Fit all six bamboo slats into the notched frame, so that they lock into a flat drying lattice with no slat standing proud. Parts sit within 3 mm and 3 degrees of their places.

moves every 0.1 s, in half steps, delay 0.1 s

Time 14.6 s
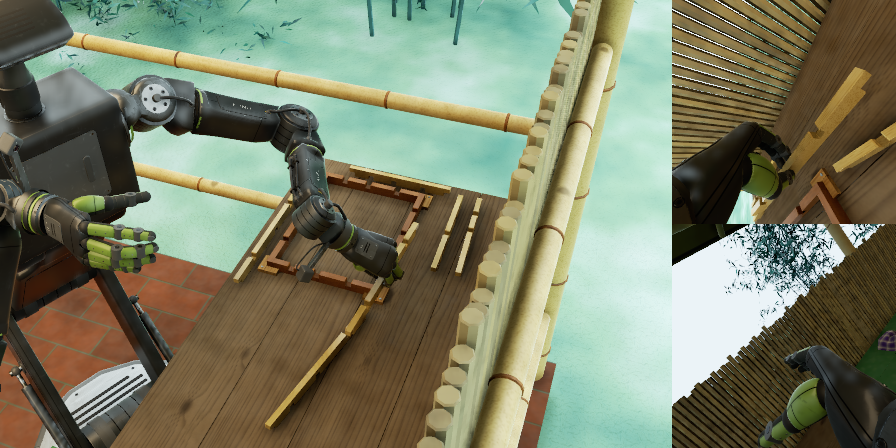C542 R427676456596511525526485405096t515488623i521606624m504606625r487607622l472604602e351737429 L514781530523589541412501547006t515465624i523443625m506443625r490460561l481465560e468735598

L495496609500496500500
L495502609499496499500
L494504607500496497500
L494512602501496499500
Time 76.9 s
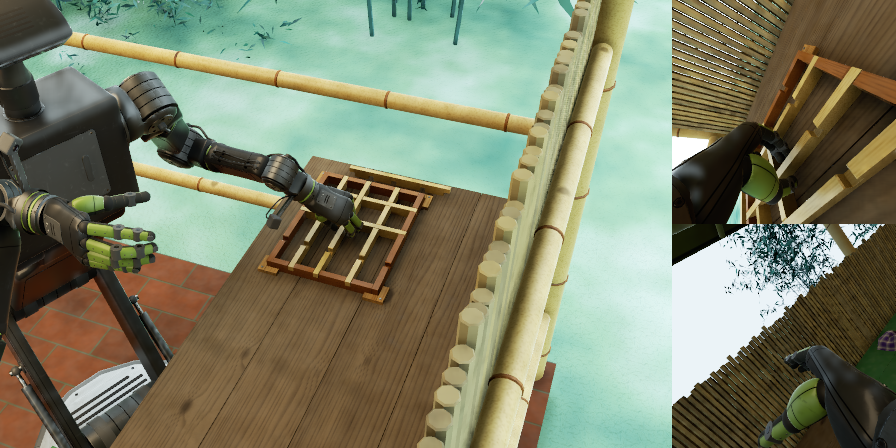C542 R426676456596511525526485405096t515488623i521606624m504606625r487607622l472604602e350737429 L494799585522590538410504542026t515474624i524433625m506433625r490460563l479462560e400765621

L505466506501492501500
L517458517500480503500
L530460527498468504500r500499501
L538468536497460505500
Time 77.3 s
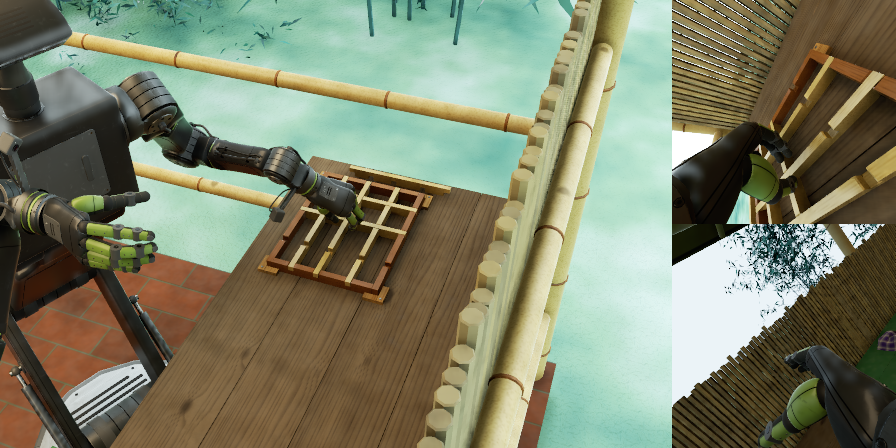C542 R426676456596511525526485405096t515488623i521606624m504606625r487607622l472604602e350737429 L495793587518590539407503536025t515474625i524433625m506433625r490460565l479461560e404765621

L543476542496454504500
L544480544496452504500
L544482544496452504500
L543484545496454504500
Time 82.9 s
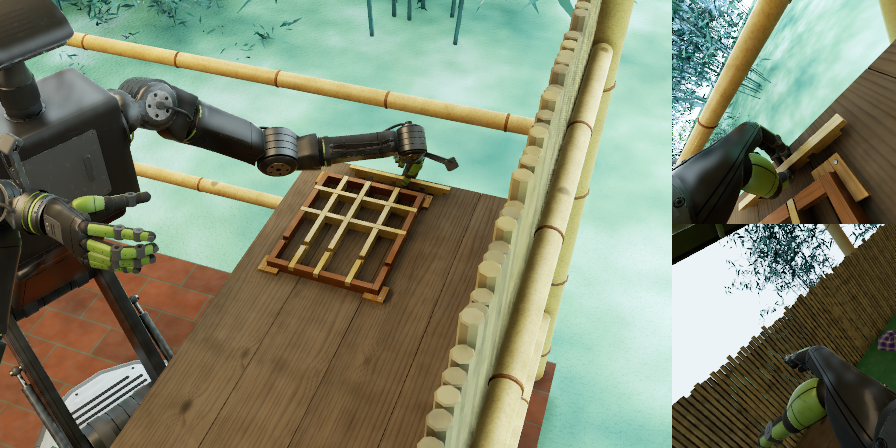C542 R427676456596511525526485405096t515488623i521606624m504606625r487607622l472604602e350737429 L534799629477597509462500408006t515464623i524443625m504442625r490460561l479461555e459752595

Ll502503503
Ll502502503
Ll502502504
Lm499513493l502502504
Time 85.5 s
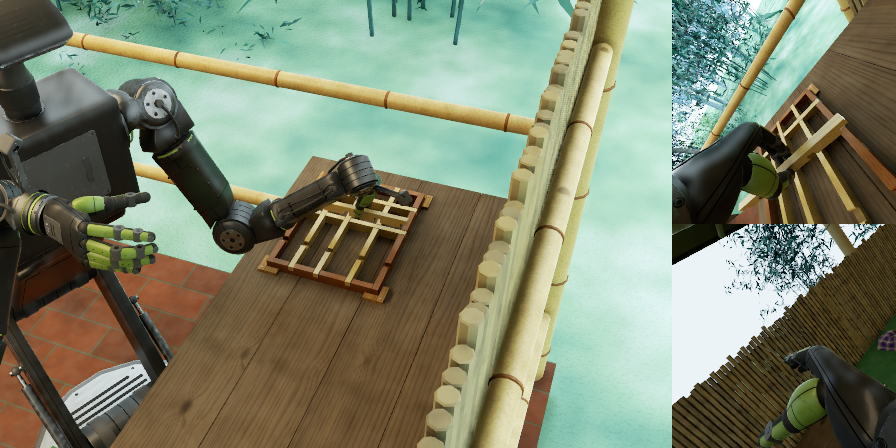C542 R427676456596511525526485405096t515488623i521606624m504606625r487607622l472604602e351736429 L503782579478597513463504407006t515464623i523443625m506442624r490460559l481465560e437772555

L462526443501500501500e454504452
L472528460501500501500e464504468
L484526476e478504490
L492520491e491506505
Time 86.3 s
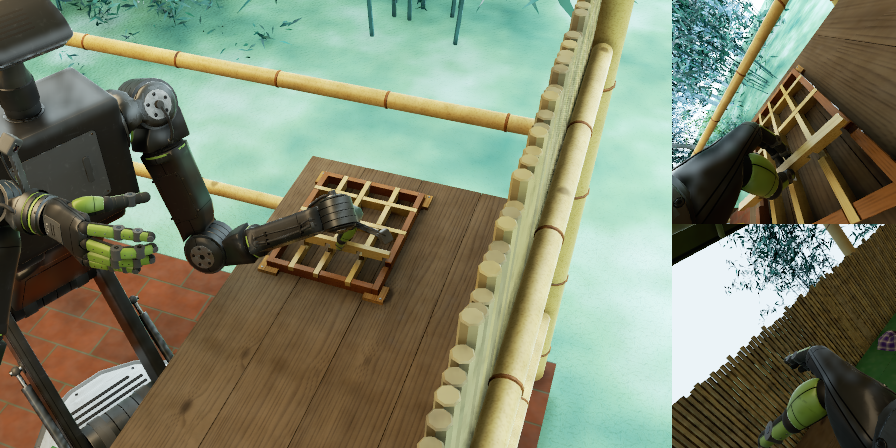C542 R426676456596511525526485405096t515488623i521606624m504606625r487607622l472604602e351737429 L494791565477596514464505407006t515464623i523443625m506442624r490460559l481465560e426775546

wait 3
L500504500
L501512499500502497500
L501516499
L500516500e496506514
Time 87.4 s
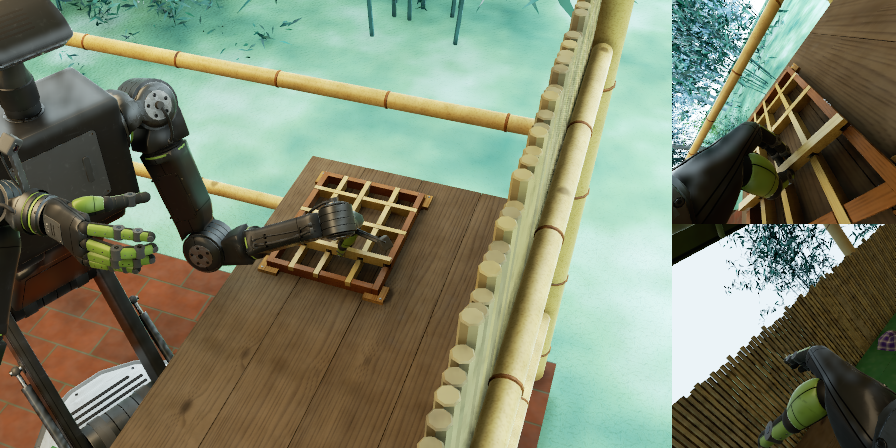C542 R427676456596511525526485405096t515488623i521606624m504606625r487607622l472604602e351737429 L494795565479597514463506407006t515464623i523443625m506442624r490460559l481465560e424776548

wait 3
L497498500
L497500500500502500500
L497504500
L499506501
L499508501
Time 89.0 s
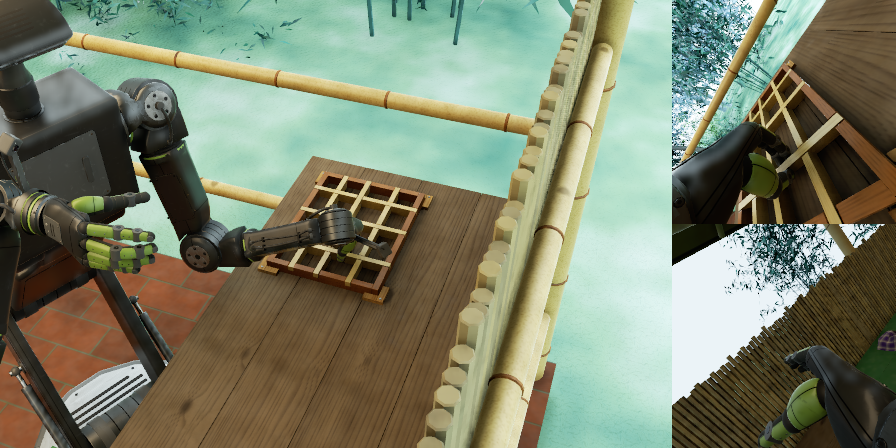C542 R426676456596511525526485405096t515488623i521606624m504606625r487607622l472604602e351737429 L494800565479597515463506407006t515464623i523443625m506442624r490460559l481465560e423776548

Lt502486495i499507497m500507497l500500501
Lt500501500i500501500m500501500l500499500
Lt500502500i500498500m500498500l501500500
L499502501t500504500i500496500m500496500l501500500
Lt500507500i500491500m500492500r500500502l500499500
Lt500508501i500491500m500492501r500500503l499498499
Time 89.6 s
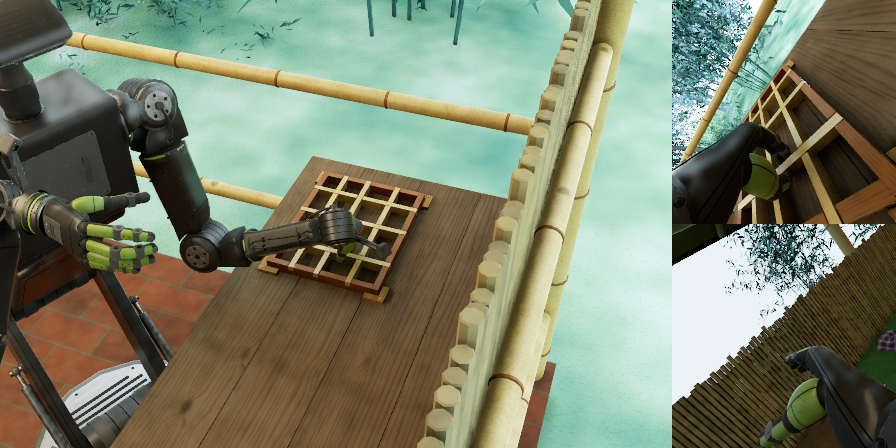C542 R426676456596511525526485405096t515488623i521606624m504606625r487607622l472604602e351737429 L494800565479597514463506407011t515467623i524441625m506440625r490460559l481465560e423776548

Lt500505501i500495500m500495501r500500504l499497500
Lm500499500r500500504l499498499
Ll500498500
Lr500500502
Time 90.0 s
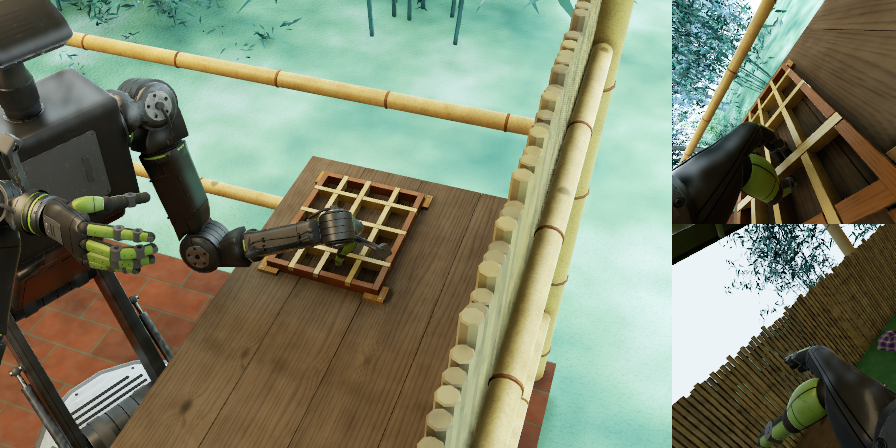C542 R426676456596511525526485405096t515488623i521606624m504606625r487607622l472604602e351737429 L494800565479597514463506407025t515473624i524433625m506433625r490460564l479462559e423776548

L499492499r500500502l500499500
L499482499
L496464501
L491446502
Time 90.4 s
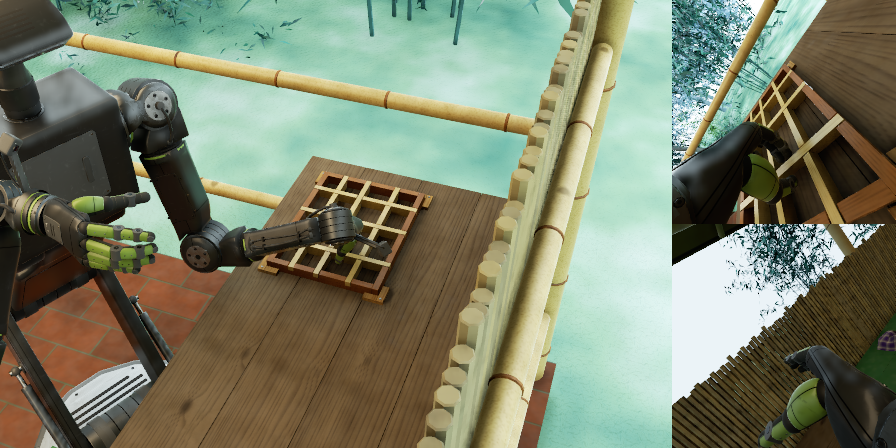C542 R426676456596511525526485405096t515488623i521606624m504606625r487607622l472604602e351737429 L494798565479597515463506407025t515473624i524433625m506434625r490460566l479461560e423776548

L479430503e506492486
L460422503e491490463
L448426501e479486449
L445434501e477486451
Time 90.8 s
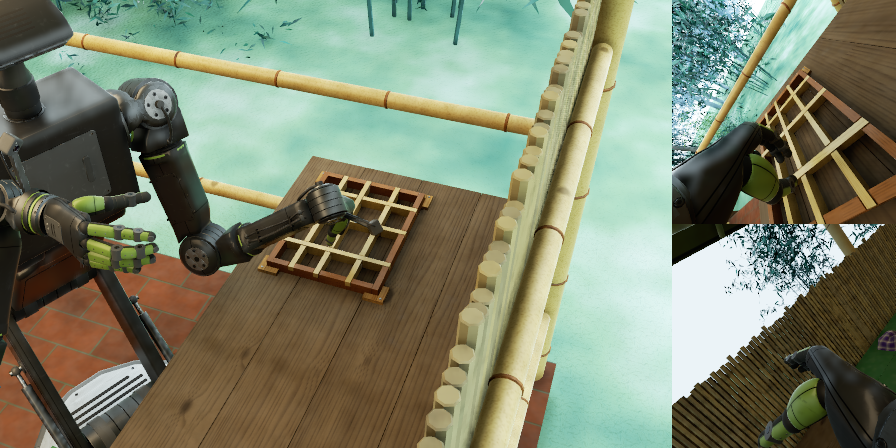C542 R427676456596511525526485405096t515488623i521606624m504606625r487607622l472604602e351737429 L488783565479597514463505407025t515473624i524433625m506434625r490460566l479461560e423775544

L450444504e480488459
L460456503e486488469
L471466504e493490477
L483476502e497492484
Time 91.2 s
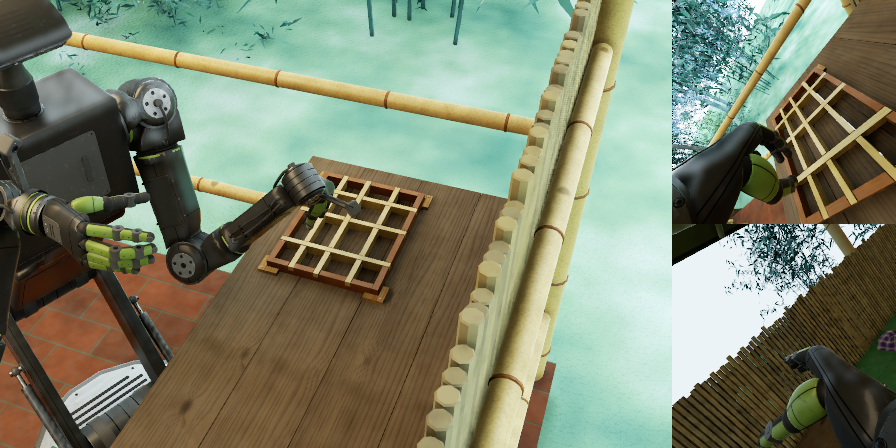C542 R426676456596511525526485405096t515488623i521606624m504606625r487607622l472604602e351737429 L479772566479597514463506407025t515473624i524433625m506434625r490460566l479461560e419772535

L490486501
hold
hold
hold
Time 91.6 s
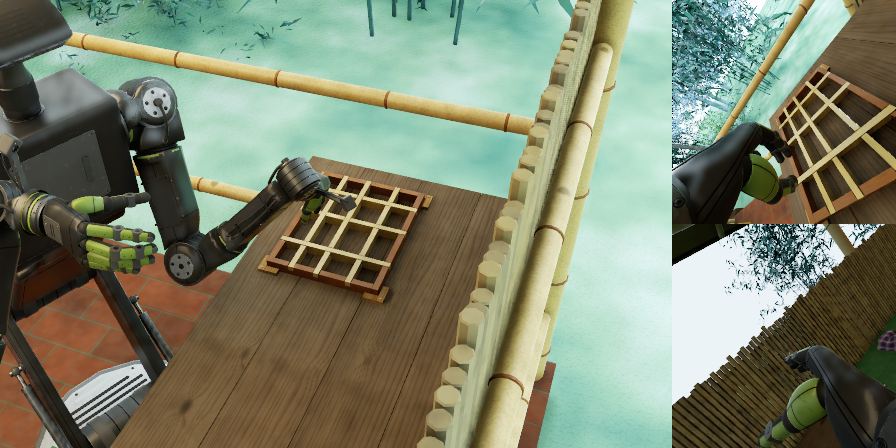C542 R426676456596511525526485405096t515488623i521606624m504606625r487607622l472604602e351737429 L477770566479597515463506407025t515473624i524433625m506434625r490460566l479461560e418771533

hold
hold
hold
hold
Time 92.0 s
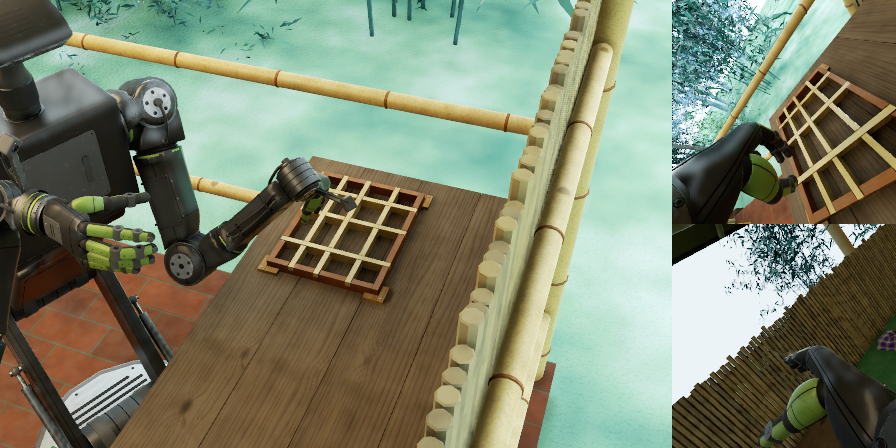C542 R426676456596511525526485405096t515488623i521606624m504606625r487607622l472604602e351737429 L477770566478597515463506407025t515473624i524433625m506434625r490460566l479461560e418771533

hold
hold
hold
hold
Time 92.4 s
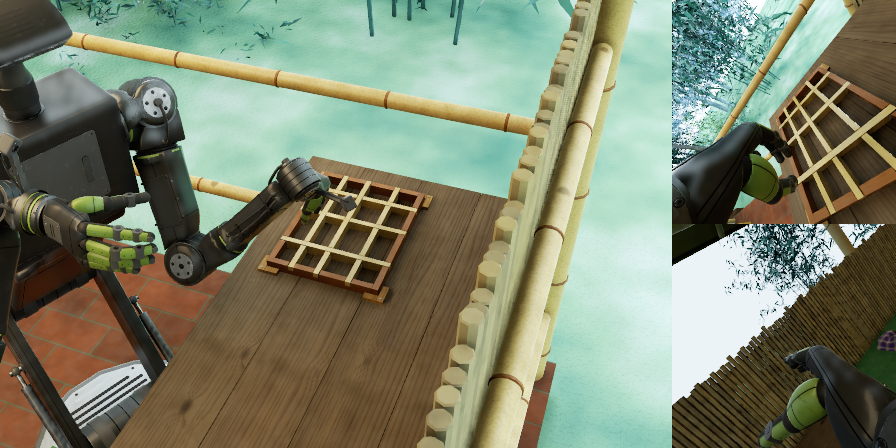C542 R426676456596511525526485405096t515488623i521606624m504606625r487607622l472604602e351737429 L477770566478597515463506407025t515473624i524433625m506434625r490460566l479461560e418771533

done
